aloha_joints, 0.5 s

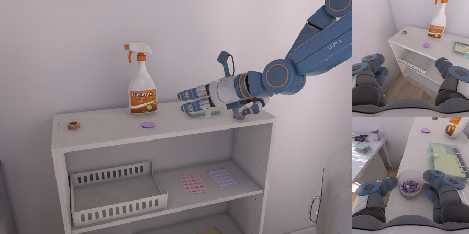R joints -8 27 -25 128 100 49 -68, 484 -111 1090, 56 70 -44, 78 -62 0, 43, tips 0 -33 115, 15 32 117, -15 33 117. L joints 0 -3 -15 132 -49 -21 107, 499 268 1244, 92 -17 -36, -19 -98 -2, 91, tips 0 58 116, 15 -56 117, -15 -56 117. Torso joints 256. Camera 224 965 1482, 41 -83 -37, -90 -44 0
[0.008, -0.055, -0.260, 2.302, -0.861, -0.369, 1.860, 0.79, 0.000, 0.058, 0.116, 0.015, -0.056, 0.117, -0.015, -0.056, 0.117, -0.133, 0.472, -0.439, 2.242, 1.741, 0.863, -1.190, 0.38, 0.000, -0.033, 0.115, 0.015, 0.032, 0.117, -0.015, 0.033, 0.117, 0.256]

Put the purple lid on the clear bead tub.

[-0.006, 0.259, -0.102, 2.027, -0.928, -0.199, 2.054, 0.51, 0.000, 0.040, 0.113, 0.015, -0.043, 0.116, -0.015, -0.043, 0.116, -0.069, 0.310, -0.517, 2.300, 1.515, 0.901, -1.090, 0.52, 0.000, -0.041, 0.115, 0.015, 0.040, 0.117, -0.015, 0.040, 0.117, 0.256]
